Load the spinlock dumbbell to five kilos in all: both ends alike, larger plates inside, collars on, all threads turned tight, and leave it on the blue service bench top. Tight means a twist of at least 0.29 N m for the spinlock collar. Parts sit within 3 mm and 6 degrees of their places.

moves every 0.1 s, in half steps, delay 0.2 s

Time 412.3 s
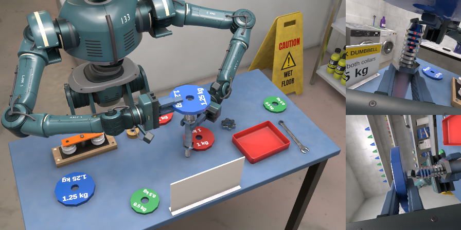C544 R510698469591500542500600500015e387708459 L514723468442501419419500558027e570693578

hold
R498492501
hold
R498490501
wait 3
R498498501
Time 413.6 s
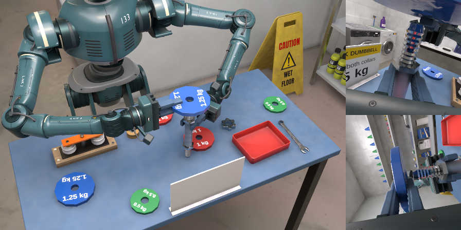C544 R510701469591500542500600500015e386710459 L514723469442501418418500558027e570693578

R499538503
R499540503
R500538504
R500530504
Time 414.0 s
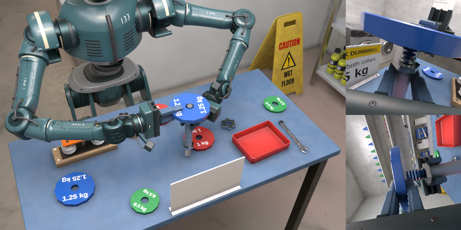C544 R510710469591500542500600501015e387716462 L514723469442500418418501558027e570693578

R500518504
R499506503
R499498503
R499498503
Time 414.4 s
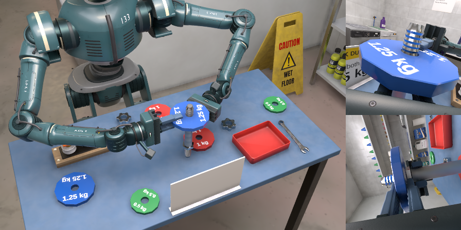C544 R510716469591499542500600501015e387719464 L514723469442500418418500558027e570693579

hold
hold
R499502503498500501515
hold
hold
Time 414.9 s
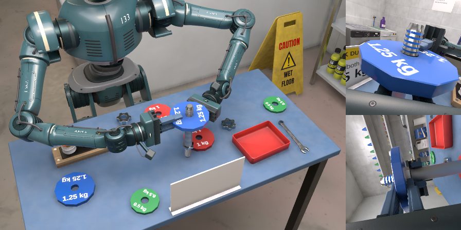C544 R510716470591500542500600501015e387719463 L514723469442500419419501558027e570693579

hold
hold
hold
R496502498
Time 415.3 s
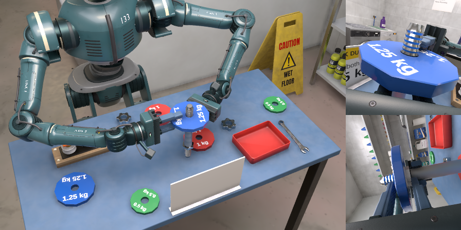C544 R510717470591500542500600500030e387719464 L514723469442500418418501558027e570693578

R489500493
R476500487
R461500482
R452504475498500504500
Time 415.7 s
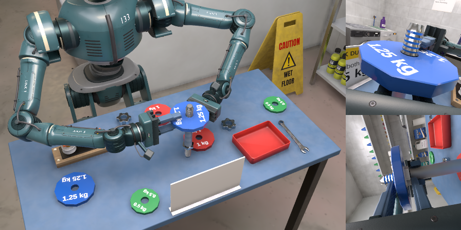C544 R507717468591500542500600500030e385719464 L514723469442500418418501558027e570693578

R452508468496500509500
R461514467494500518540
R473522467491502524540
R482528467488502531540
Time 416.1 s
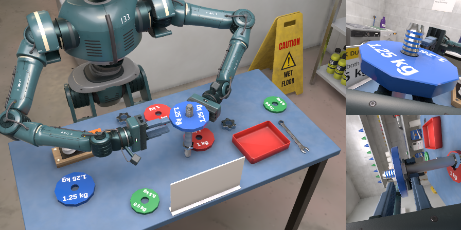C544 R498718462591507542493600498035e377715463 L514723469442500418418501558027e570693578

R486530466486502534540
R489532467485504537540
R488532465485504537540
R487530463487504536540
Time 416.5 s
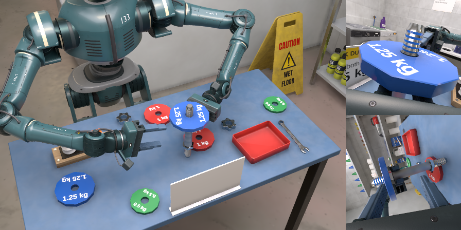C544 R494725456586533538469595489071e376703458 L514723469442500418418501558027e570693578

R487530463487504536500
R486532466485502537500
R486530466485502537500
R485528464485504537500
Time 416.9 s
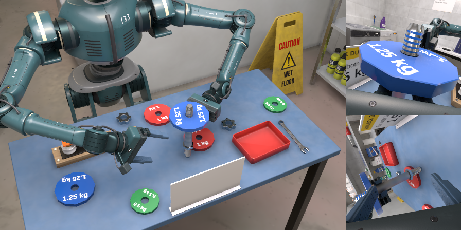C544 R492732448575558532445581481107e380692455 L514723469442500418418501558027e570693578

R485528464484504535500
R485528464484502535500
R484528465487502536500
R484528465487504536500
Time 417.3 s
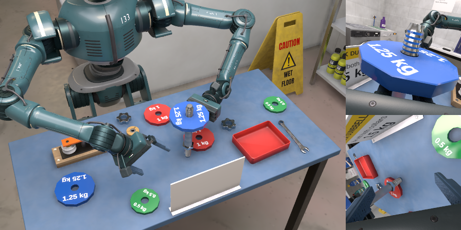C544 R489737442560576524427564476110e386685454 L514723469442500418418501558027e570693578

R484528465485504537500
R483526464485504537500
R483524464486504534500
R484526465486502534500
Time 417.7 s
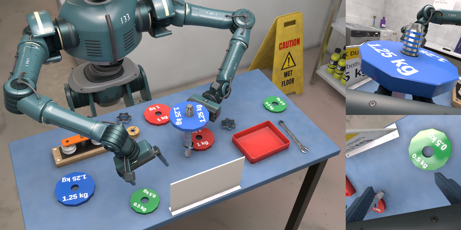C544 R485743434537592515413540472110e396679455 L514723469442500418418501558027e570693578

R484526465486502534500
R486528469487502532500
R487534475490502525500
R491538485493502519500
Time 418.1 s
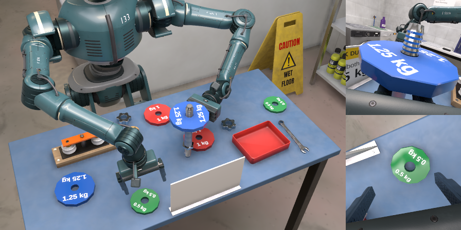C544 R481750426510599504405511471110e411678458 L514723469442500418418501558027e570693578

R494540490496502512500
R497534495
R499524498498500501500
R500514500
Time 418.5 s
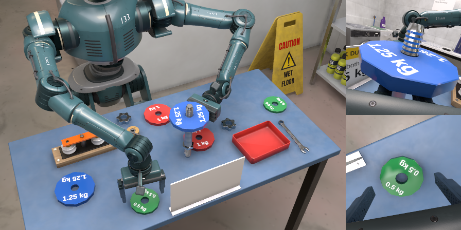C544 R480758424500600501404501472110e417682460 L514723469442500418418501558027e570693578

hold
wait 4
R502502499
hold
R502502499
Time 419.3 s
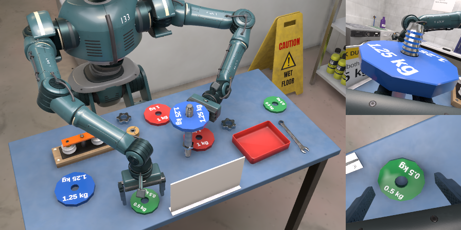C544 R480759424500600500404500472110e418683460 L514723469442500418418501558027e570693578

hold
hold
R502506503
R504512507
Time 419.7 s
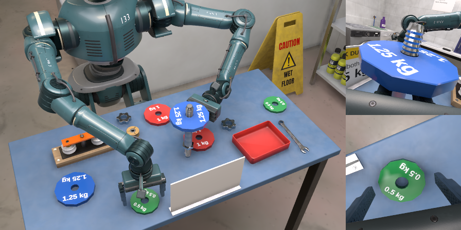C544 R480760423500600500404500472110e418684460 L514723469442500418418501558027e570693578

R502522508
R502528508
R503526505
R503518501
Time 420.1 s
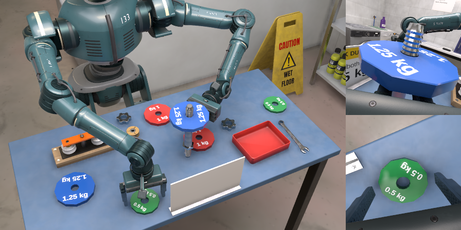C544 R481763424500600500404500472110e419686461 L514723469442500418418501558027e570693578

hold
hold
R498502501500502500461
hold
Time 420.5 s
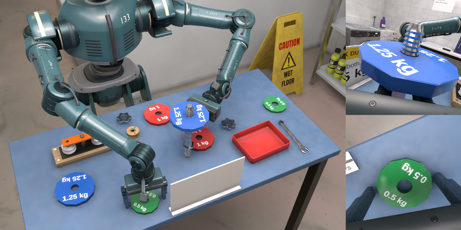C544 R481766425501600500404501472110e420687461 L514723469442500418418501558027e570693578

hold
hold
hold
hold
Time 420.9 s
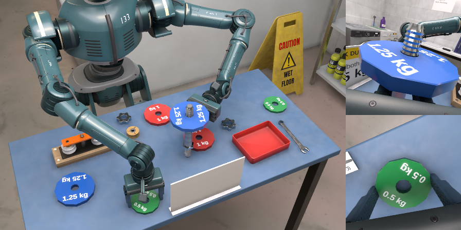C544 R481766425501600500404501473092e419687461 L514723469442500418418501558027e570693578

R500496500
R500488500
R500470500
R504448502
R509428511500498500500e499450498
R515414521
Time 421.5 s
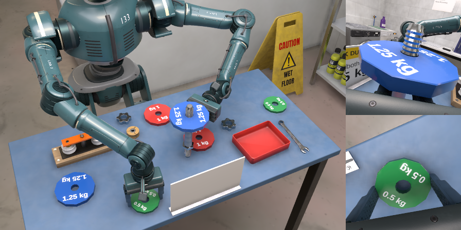C544 R481764425500600501404500473092e419686460 L514723469442501418418500558027e570693578

R524406532500496500500
R531404542500496500500
R534404547500494500500
R536402551500494500500
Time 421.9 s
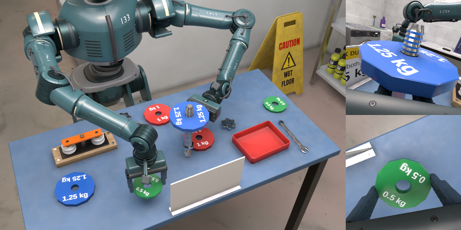C544 R485745430500600501404500471092e419672461 L514723469442500418418500558027e570693579

R536402551500494500500
R537402550500494500500
R537404550500494500500
R537404553
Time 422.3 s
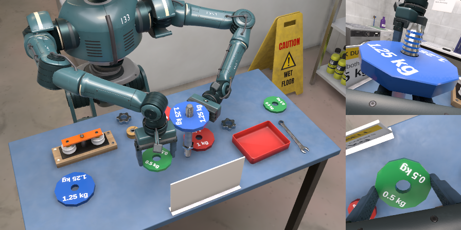C544 R493724441500600500406500466092e423661465 L514723469442500418418500558027e570693578

R539412556500496500500
R544426560500494500500
R551448568500494500500
R555468574500494500500
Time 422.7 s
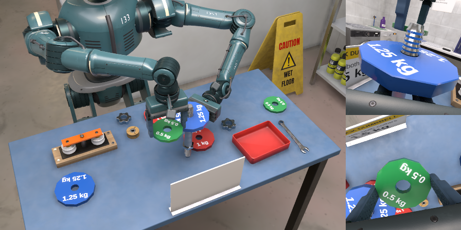C544 R501705452500600500407500463092e430654473 L514723469442500418418501558027e570693578

R551486572500494500500
R544498560
R531504542
R517506525
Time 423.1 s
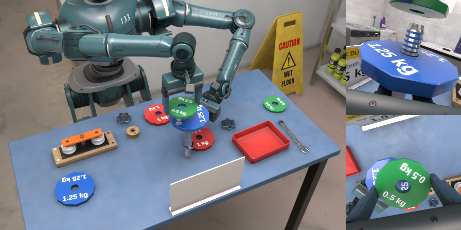C544 R512700467500600500409500459092e440653482 L514723469442500418418500558027e570694578

R507502512500498500500
hold
hold
hold
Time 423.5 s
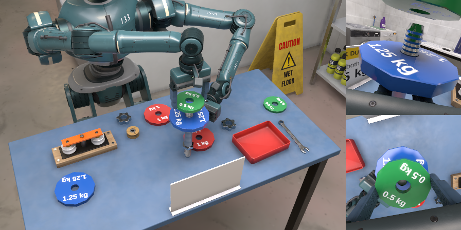C544 R516701472500600500409500458092e443654484 L514723469442500418418500558027e570693578

R500502500499502498500
R499508503
R500516504500502500500
R500522504500504500500
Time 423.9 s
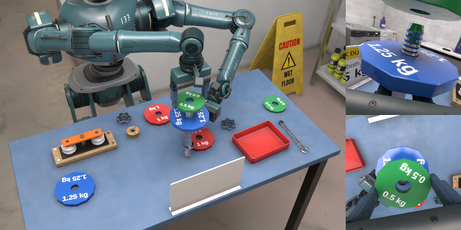C544 R516702472500600500409500459092e442654483 L514723469442500418418500558027e570693578

R500532504
R498538501
R498538501
R501532502
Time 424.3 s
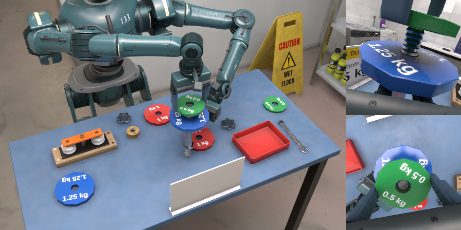C544 R516708473500600500408500460092e442656482 L514723469442500418418500558027e570693579

R501520502
R499510503
hold
hold
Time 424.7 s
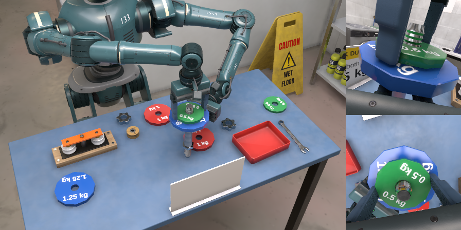C544 R516715473500600500408500460092e441658480 L514723469442500418418500558027e570694579

R500500500
hold
hold
R500504500500500500512
hold
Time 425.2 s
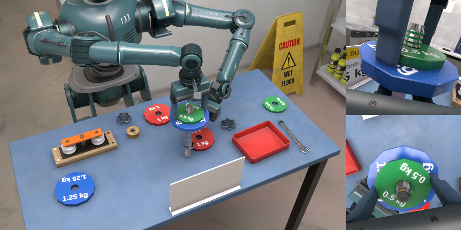C544 R516715473500600500408501461092e441659480 L514723469442500418418501558027e570694579

L499500498
hold
R500498500
R500490500
R498474501
